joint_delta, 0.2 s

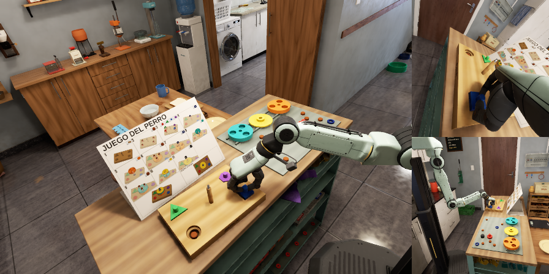R joints -12 2 102 13 -66 -21, 573 164 945, 6 2 -100, 85 52 6, 5, tips 22 38 128, 24 70 130, 8 54 76, -13 51 67. Torso joints 809. Base. Camera 388 665 1590, 42 -69 -59, -89 -43 -13

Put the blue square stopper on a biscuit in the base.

R500499493501508498495t500505498i500495498m500499501r500499501
